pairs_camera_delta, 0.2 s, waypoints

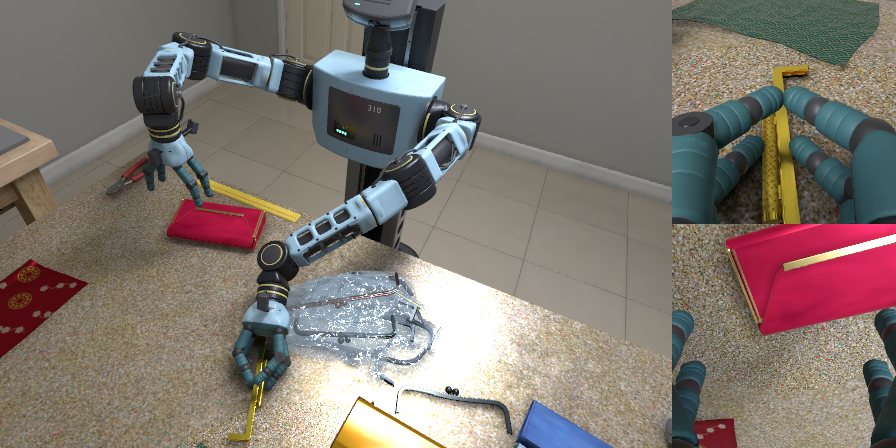R -344 -78 952, -5 73 68, 92 29 -25, 108, tips 19 -62 131, 19 62 131, -19 62 131, -19 -62 131. L -138 266 747, -11 87 -48, -99 -11 4, 0, tips 19 7 130, 19 -8 130, -19 -21 132, -19 11 132. Camera 738, 5 -73 -68

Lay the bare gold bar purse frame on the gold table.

R: position x=+7 y=-6 z=-3 rotation rx=+0.5 ry=-12.1 rz=-11.2 grip=-6 thumb thumb_x=+0 thumb_y=+4 thumb_z=+0 index index_x=+0 index_y=-4 index_z=+0 middle middle_x=+0 middle_y=-4 middle_z=+0 ring ring_x=+0 ring_y=+4 ring_z=+0 | L: position x=+0 y=+0 z=+0 grip=+58 thumb thumb_x=+0 thumb_y=+35 thumb_z=+1 index index_x=+0 index_y=-36 index_z=+1 middle middle_x=+0 middle_y=-21 middle_z=-1 ring ring_x=+0 ring_y=+30 ring_z=+0
